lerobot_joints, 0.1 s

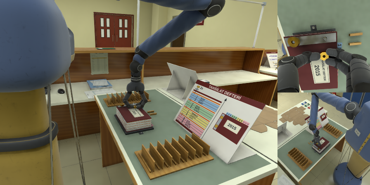R joints 62 84 -109 128 -52 -29 -152, 343 -491 878, 0 0 -100, 10 -99 0, 14, tips 0 -21 158, 15 16 159, -15 15 160. Torso joints 922. Base. Camera -664 -379 1333, 94 -12 -33, -12 -99 3
{"j1.pos": 62.0, "j2.pos": 84.4, "j3.pos": -108.6, "j4.pos": 128.5, "j5.pos": -52.0, "j6.pos": -29.5, "j7.pos": -151.6, "grip.pos": 9, "thumb_x.pos": 0.0, "thumb_y.pos": -20.7, "thumb_z.pos": 158.0, "index_x.pos": 15.2, "index_y.pos": 15.5, "index_z.pos": 159.2, "middle_x.pos": -15.2, "middle_y.pos": 15.2, "middle_z.pos": 159.5, "t1.pos": 922.2, "forward.pos": 0.0, "left.pos": 0.0, "turn_left.pos": 0.0}

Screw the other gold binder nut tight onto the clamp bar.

{"j1.pos": 62.0, "j2.pos": 84.4, "j3.pos": -108.6, "j4.pos": 128.5, "j5.pos": -52.0, "j6.pos": -29.5, "j7.pos": -151.6, "grip.pos": 0, "thumb_x.pos": 0.0, "thumb_y.pos": -14.9, "thumb_z.pos": 154.6, "index_x.pos": 15.2, "index_y.pos": 10.2, "index_z.pos": 157.1, "middle_x.pos": -15.2, "middle_y.pos": 9.8, "middle_z.pos": 157.5, "t1.pos": 922.2, "forward.pos": 0.0, "left.pos": 0.0, "turn_left.pos": 0.0}
